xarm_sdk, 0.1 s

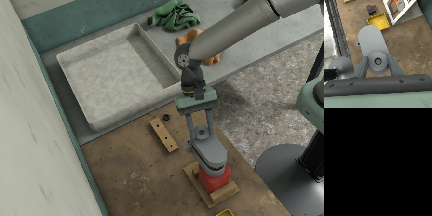R 550 -74 227, 13 52 -84, 97 -25 0, 45. Camera 832 335 987, -23 -57 -79, -87 48 -9
arm.set_servo_cartesian([549.8, -74.0, 227.2, -179.9, -32.7, 75.7])
arm.set_gripper_position(348)

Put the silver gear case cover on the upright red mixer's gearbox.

arm.set_servo_cartesian([549.8, -74.1, 223.3, -179.9, -32.8, 75.7])
arm.set_gripper_position(272)
